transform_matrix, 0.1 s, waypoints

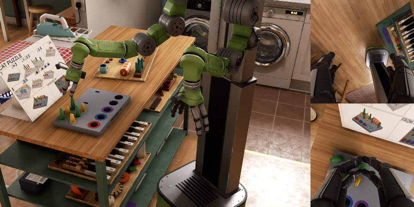R 626 -330 116, 27 -22 -94, -61 -79 1, 0, tips 18 -6 147, 18 6 148, -18 6 146, -18 -7 147. L 424 310 226, 0 0 -100, 0 -100 0, 126, tips 18 74 147, 18 -74 147, -18 -74 147, -18 74 147. Base. Camera 1209 1157 1016, -51 -68 -53, -81 59 1
right matrix: 0.745 -0.611 0.267 0.626 -0.570 -0.792 -0.220 -0.330 0.346 0.012 -0.938 0.116; gripper: 0.000; thumb: 0.018 -0.006 0.147; index: 0.018 0.006 0.148; middle: -0.018 0.006 0.146; ring: -0.018 -0.007 0.147
left matrix: 1.000 0.000 -0.001 0.424 0.000 -1.000 0.001 0.310 -0.001 -0.001 -1.000 0.226; gripper: 0.126; thumb: 0.018 0.074 0.147; index: 0.018 -0.074 0.147; middle: -0.018 -0.074 0.147; ring: -0.018 0.074 0.147
base: 0.000 0.000 0.000

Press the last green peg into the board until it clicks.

right matrix: 0.745 -0.611 0.267 0.626 -0.570 -0.791 -0.220 -0.330 0.346 0.012 -0.938 0.112; thumb: 0.018 -0.002 0.145; index: 0.018 0.000 0.145; middle: -0.018 0.001 0.145; ring: -0.018 -0.003 0.145
left matrix: 1.000 0.000 0.000 0.424 0.000 -1.000 0.001 0.309 0.000 -0.001 -1.000 0.226
